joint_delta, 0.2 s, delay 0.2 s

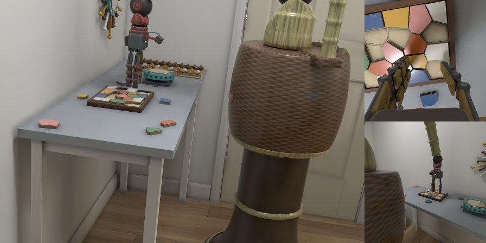R joints 22 28 38 91 0 23 -2, 525 -203 70, 0 0 -100, -36 -93 0, 60. Torso joints 309. Base. Camera 601 1467 457, -15 -94 -30, -99 13 10

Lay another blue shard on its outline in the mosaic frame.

R510424552607502418401500 B500500500
